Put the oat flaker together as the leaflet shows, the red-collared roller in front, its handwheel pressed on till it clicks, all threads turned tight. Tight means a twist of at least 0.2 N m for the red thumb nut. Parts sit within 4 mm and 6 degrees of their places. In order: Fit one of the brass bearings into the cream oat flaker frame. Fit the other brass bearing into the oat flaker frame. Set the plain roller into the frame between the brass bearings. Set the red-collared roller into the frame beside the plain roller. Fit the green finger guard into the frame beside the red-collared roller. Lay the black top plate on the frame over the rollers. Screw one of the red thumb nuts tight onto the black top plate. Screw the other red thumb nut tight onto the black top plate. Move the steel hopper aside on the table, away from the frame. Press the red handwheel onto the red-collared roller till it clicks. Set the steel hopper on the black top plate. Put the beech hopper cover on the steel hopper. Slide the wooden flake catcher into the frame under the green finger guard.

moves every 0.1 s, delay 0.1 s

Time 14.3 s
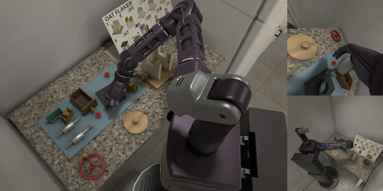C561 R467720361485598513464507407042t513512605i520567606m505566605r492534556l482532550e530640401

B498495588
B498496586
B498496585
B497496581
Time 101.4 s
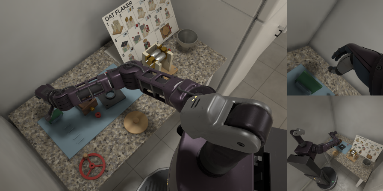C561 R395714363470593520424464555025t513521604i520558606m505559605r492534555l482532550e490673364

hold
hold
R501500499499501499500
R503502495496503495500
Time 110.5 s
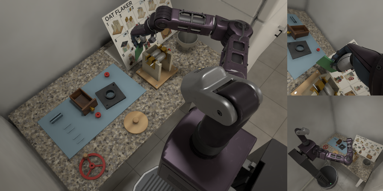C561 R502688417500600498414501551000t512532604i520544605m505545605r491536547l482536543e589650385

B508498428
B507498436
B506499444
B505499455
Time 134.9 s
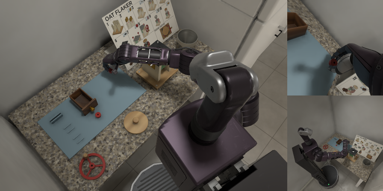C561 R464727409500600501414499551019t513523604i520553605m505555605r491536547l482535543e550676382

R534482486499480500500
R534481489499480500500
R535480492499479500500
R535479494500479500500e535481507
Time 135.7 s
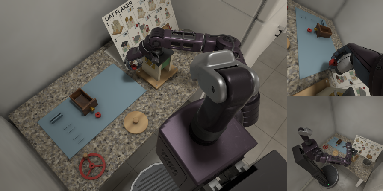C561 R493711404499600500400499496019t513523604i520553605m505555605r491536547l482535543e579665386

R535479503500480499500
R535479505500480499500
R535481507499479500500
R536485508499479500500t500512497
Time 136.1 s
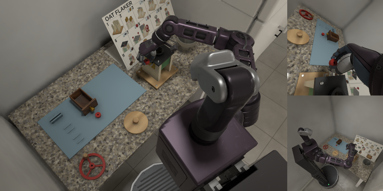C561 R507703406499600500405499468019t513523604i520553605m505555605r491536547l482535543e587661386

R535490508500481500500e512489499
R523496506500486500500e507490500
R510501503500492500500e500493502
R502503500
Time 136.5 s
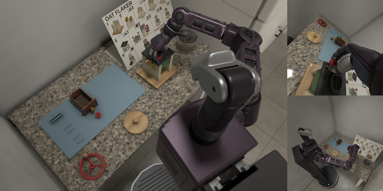C561 R517701408499600499414499450019t513523604i520553605m505555605r491536547l482535543e590657385

R500501499500500499500
hold
hold
R499503498499500501500
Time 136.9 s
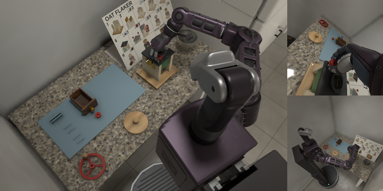C561 R517702408499600499414499450019t513523604i520553605m505555605r491536547l482535543e590657385

R499506498497500502500
R499505499
R499501499499500501500
hold
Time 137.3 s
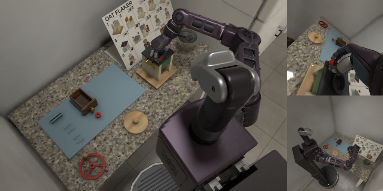C561 R517703408497600496414496450019t513523604i520553605m505555605r491536547l482535543e590658385

hold
R500501499
R499502499499500501500
R499504498
R499505498
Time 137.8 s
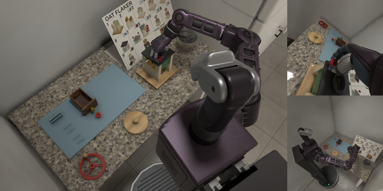C561 R517704408496600495414494450019t513523604i520553605m505555605r491536547l482535543e590659385

R500504498
hold
Rm501494497
hold
R499499499500504500500
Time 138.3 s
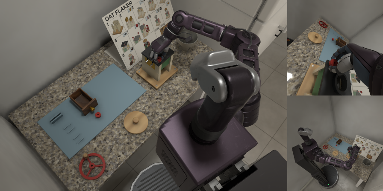C561 R517706408496600495414494450019t512523604i520553605m505555605r491536547l482535543e590659385

R499500498500523499500
R500501498500543499500
R500501498500551500500
R499501499500549501500
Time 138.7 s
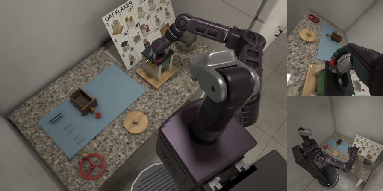C561 R517706408496600497401496487019t511523604i520553605m506556605r491536547l482535543e599658381

R499500499500537501500t502505499i499497499m500496499
R499500499500519501500t501500500i500499500m500499500
Rt501498500i500502500m500502500
Rt501496500i500504500m500504500
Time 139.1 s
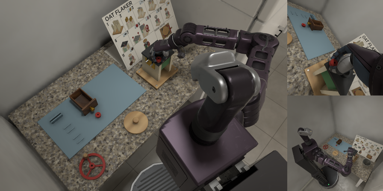C561 R517706408494600499404495529021t511522604i521553606m506556605r491536547l482535543e603657379

Rt501490500i500513500m500511500r500500501l500500501
Rt501482500i500521500m500517500r500498505l500499503
Rt501486500i500517500r500499504
Ri499509500r500498504l501499504
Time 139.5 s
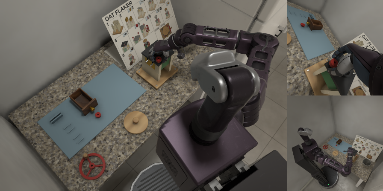C561 R517706408494600499404495529049t512509605i521570606m506570605r491534550l481534545e603657379

Rm499502500r500499504l500500503
Rr500500504l500500501
Rl500500501
hold
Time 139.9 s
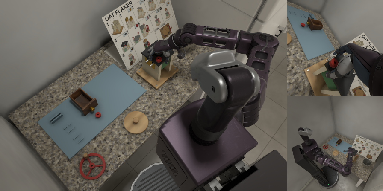C561 R517706408494600499404495529058t513504604i520575606m505575605r491534554l481534548e603657379

hold
Rl500500501
hold
hold
R498500499
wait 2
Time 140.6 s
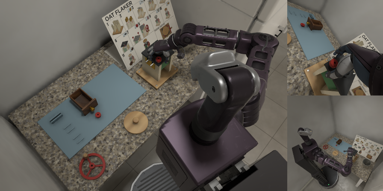C561 R516706408494600499404495529058t513504604i520575606m505575605r491534555l481534549e603657379

hold
R489499502501500497500e488498507
R480499505501500494500
R479499501501500495500
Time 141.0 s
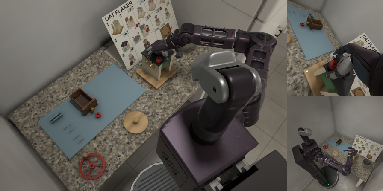C561 R513706409498600500404498529058t513504604i520575606m505575605r491534555l481534549e598656382

R486499495
R488499492
R486499495t501507501
R484499501t501509501
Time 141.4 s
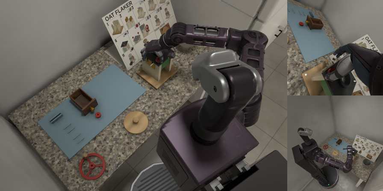C561 R508706408500600500404500529064t514498604i520575606m505575605r491534555l481534549e594658384

R485499506t499510500
R491499511t497510500
R497500513t496507500
R503500512t497503500
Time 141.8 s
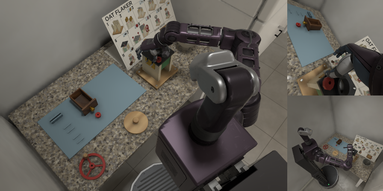C561 R504706411500600500404500529053t515509604i520575606m505575605r491534555l481534549e590658385

R507500509t496500500
R510499505t499496500
R512500501t500494500
R513500496t501492500
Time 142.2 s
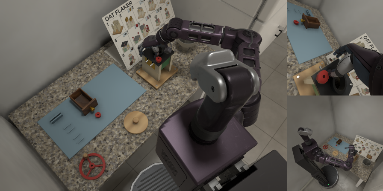C561 R508706415500600500404500529052t511511604i520575606m505575605r491534555l481534549e592658384

R512500491t502491500
R508500487t503490500
R503499484t505492500
R497499484t507495500
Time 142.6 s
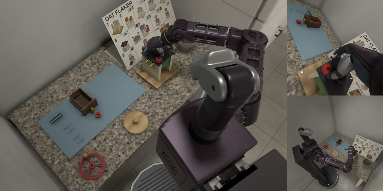C561 R512706412500600500404500529061t508501604i520575606m505575605r491534555l481534549e596657383

R492500486t507499500
R487500491t505502500
R486500495t503504500
R486499501t501505500
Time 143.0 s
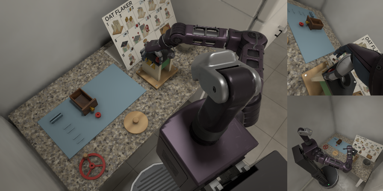C561 R508706408500600500404500529063t517499604i520575606m505575605r491534555l481534549e594658384

R488499506t498505500
R492500510t497505500
R497500512t495504501
R502500512t494503501
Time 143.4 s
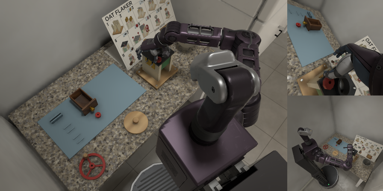C561 R504706411500600500404500529057t519505604i520575606m505575605r491534555l481534549e590659385

R507501511t492501500
R511501507t492498500
R514501503t493496499
R515500496t495493499
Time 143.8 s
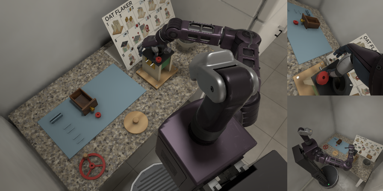C561 R507706415500600500404500529052t511510605i520575606m505575605r491534555l481534549e592658384

R513500491t498492499e513495496
R508500487t501491500
R503499485t504492500
R498499485t506495500
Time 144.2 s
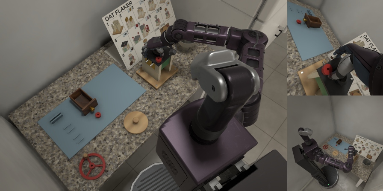C561 R511706411500600500404500529061t505502604i520575606m505575605r491534555l481534549e596657383

R493500486t508498500
R488500490t509501501
R485499494t509504501
R484499501t506506501
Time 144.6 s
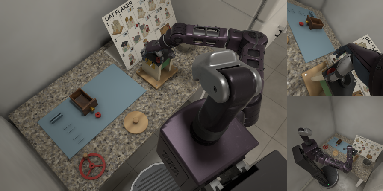C561 R508706408500600500404500529066t514496604i520575606m505575605r491534555l481534549e594658384

R486500506t502508501
R491500510t499508500
R497500512t497506500
R503499512t495504500
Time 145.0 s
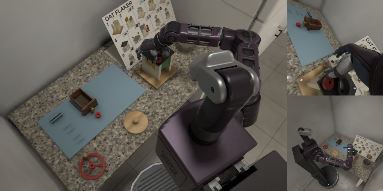C561 R504706411500600500404500529056t519506604i520575606m505575605r491534555l481534549e590658385

R507500510t494501500
R511500506t493498500
R513501502t493495500
R514501496t494493500
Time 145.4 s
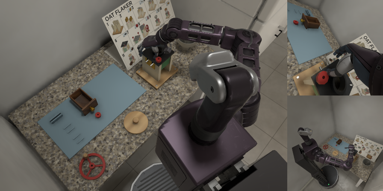C561 R507706415500600500404500529050t512512605i520575606m505575605r491534555l481534549e592658384

R513500491t497491500
R509500487t500490499
R503500484t503491499
R497500484t506493500
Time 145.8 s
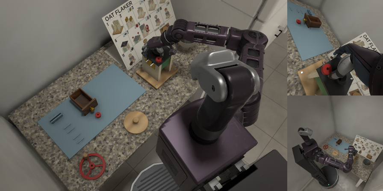C561 R511706412500600500404499529060t506502604i520575606m505575605r491534555l481534549e596657383

R492500486t507497500
R488500490t508500501
R485499494t508504501
R484499500t506507501
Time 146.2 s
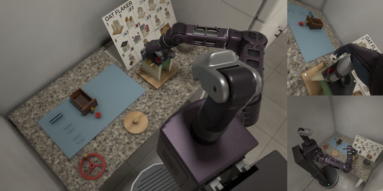C561 R508706408500600500404500529067t514495604i520575606m505575605r491534555l481534549e594658384

R486500505t503509501
R491500510t499509500
R496500512t496508500
R502500512t494506500
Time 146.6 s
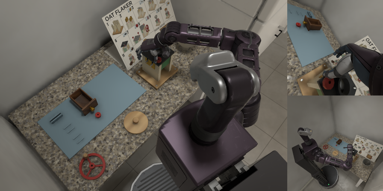C561 R504706411500600500404500529057t519505604i520575606m505575605r491534555l481534549e590659385

R507500510t493502500e503495500
R511500506t492499500
R513500502t493496500
R514501496t495494500
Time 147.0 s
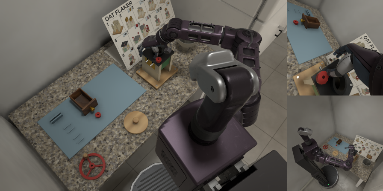C561 R507706415500600500404500529050t512512604i520575606m505575605r491534555l481534549e592657385

R512501491t497491500
R508500487t500490500
R504500485t503491500
R501500488t506493500
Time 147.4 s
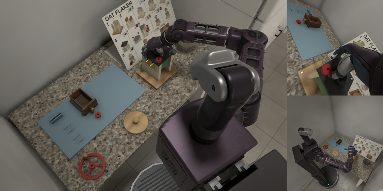C561 R511706412500600500404500529059t505503604i520575606m505575605r491534555l481534549e596657383

Rt508496500
Rt508500501
Rt505502501
Rt504504501
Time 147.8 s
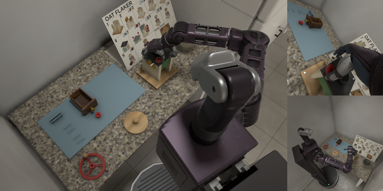C561 R511706410500600500404500529064t513498604i520575606m505575605r491534555l481534549e596657383

R496500495t503505500
R492500491t502506500
R488500491t502507500
R485499495t501508501
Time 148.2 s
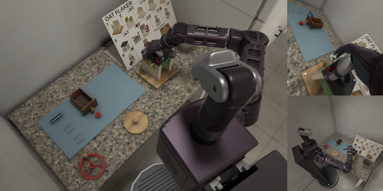C561 R509707408500600500404500529063t515499604i520575606m505575605r491534555l481534549e595658383

R485499501t500508500
R487499506t498508500
R492500511t497506500
R497500512t496503500
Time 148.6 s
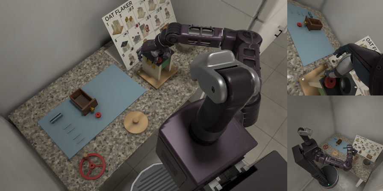C561 R504706410500600500404500529055t516508604i520575606m505575605r491534555l481534549e590658385

R502500512t496500500
R506500509t496498500
R510500506t496496500
R513500501t498495500
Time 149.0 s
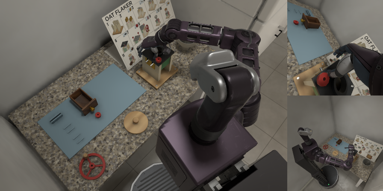C561 R506707415500600500404500529052t512510604i520575606m505575605r491534555l481534549e591658385

R513500496t499493500
R512500491t500492500
R508500487t502491500
R504500484t504492500
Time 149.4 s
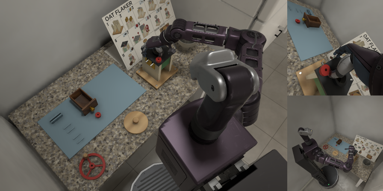C561 R511707413500600500404500529057t507505604i520575606m505575605r491534555l481534549e595657383

R498499484t506494500
R492499485t508498500
R487499490t507502501
R485500495t505504501
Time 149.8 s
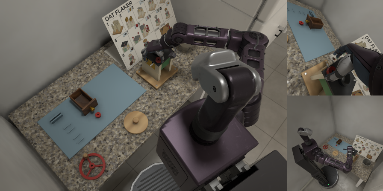C561 R509707408500600500404500529065t513497604i520575606m505575605r491534555l481534549e595658383

R485500502t503506501
R487500506t500508501
R492500510t498507500
R497499512t495507500
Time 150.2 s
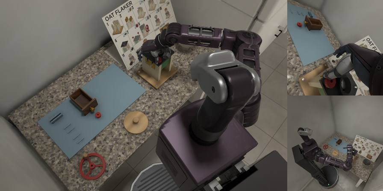C561 R504707410500600500404500529059t519503605i520575606m505575605r491534555l481534549e590659385

R503500512t494504500
R507500511t493501500e504495500
R512500510t493498499
R516500508t493496499
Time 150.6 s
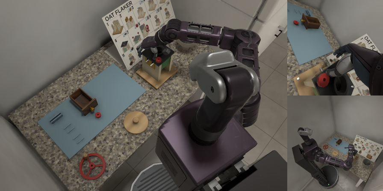C561 R506707415500600500404500529052t513510605i520575606m505575605r491534555l481534549e591658385

R518500500t496494499
R516500490t501497500
R510499483
R504499481
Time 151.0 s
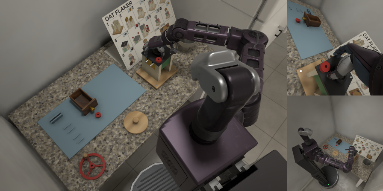C561 R513707413500600500404500529058t511505604i520575606m505575605r491534555l481534549e597657383

R501500486
R500500494
Rt501500500
hold
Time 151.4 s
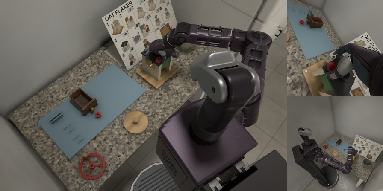C561 R513707410500600500404500529058t512504604i520575606m505575605r491534555l481534549e598657382

hold
R495500500
R492500500
R490499496
R490499492
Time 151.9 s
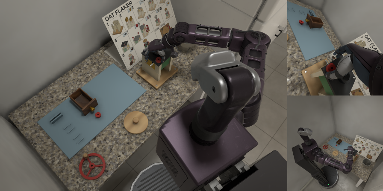C561 R512707410500600500404500529061t512501604i520575606m505575605r491534555l481534549e596657383

R487499492t501504501
R484500495t502506501
R484500502t501508501
R486500506t499510501
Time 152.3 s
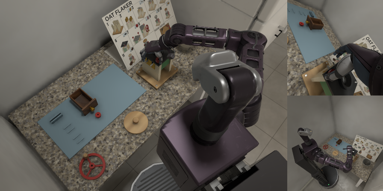C561 R507707407500600500404500529064t515498604i520575606m505575605r491534555l481534549e593658384

R492500511t497510500
R496500514
R501500516t496503500
R504499515t496500500
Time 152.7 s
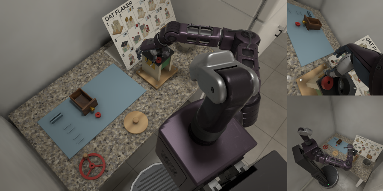C561 R504707413500600500404500529053t514509605i520575606m505575605r491534555l481534549e589659385

R510499510t499496500
R516499504t501495500
R518500495
R516500488
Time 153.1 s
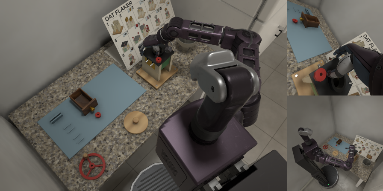C561 R509707416500600500404500529057t512506605i520575606m505575605r491534555l481534549e593658384

R511500483
R505499481
R501499486
hold
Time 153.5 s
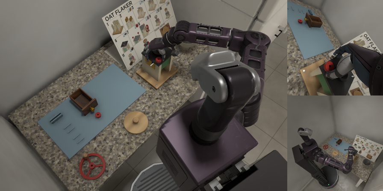C561 R513707410499600500404499529058t512504605i520575606m505575605r491534555l481534549e598657382

hold
hold
R506500497t500511500i500491500m500489500l501499501
R511499495500497500500
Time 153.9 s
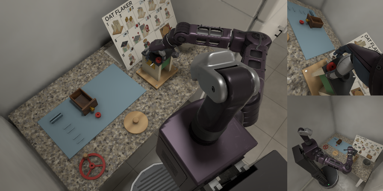C561 R514707409500600500404500529054t513506605i520573606m505572605r491534555l482533549e599657381

R510499495500484500500i500491500m500495500
R504499497500470499500m500497500
R499500499500461500500t500502499i500498499m500497499
R498500500500459500500t501510499i500495499m500493499r500500499l500500498
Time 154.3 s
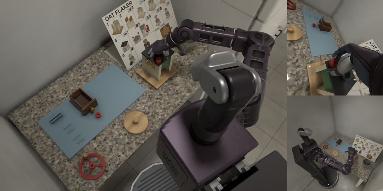C561 R517707408500600500400500494036t513515605i520564606m505564605r491534555l482533550e598657382

R499500499500459500500t500499500i500499500m501500500r500500501l501500500e476502510
R500499498500462500500t500498500l500500501
R500498498500475500500r500500501l500500501
R499499499i500501500m500501500
